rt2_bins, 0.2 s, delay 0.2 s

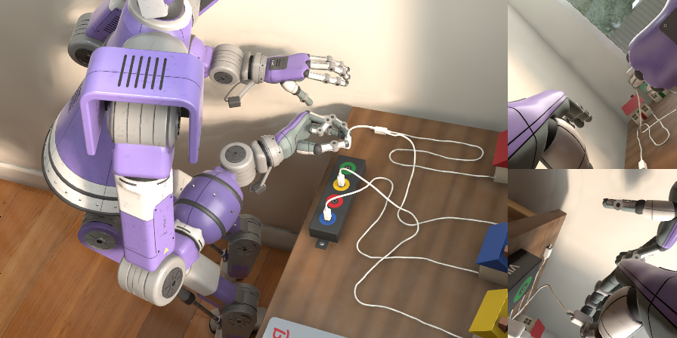R 351 43 126, 98 -17 -10, 18 98 9, 6, tips 15 36 124, 24 57 126, 5 56 125, -10 42 56. L 317 192 118, 70 2 -71, -70 21 -69, 96, tips 15 12 123, 21 -106 124, 4 -106 125, -13 -107 122. Base. Camera 383 -972 1260, -14 64 -76, 99 4 -15

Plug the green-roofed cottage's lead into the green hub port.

0 128 128 128 128 127 128 255 128 128 128 128 128 128 128 128 128 128 128 128 128 128 128 128 128 128 0 128 128 128 128 128 128 128 128 128 128 128 128 128 128 128
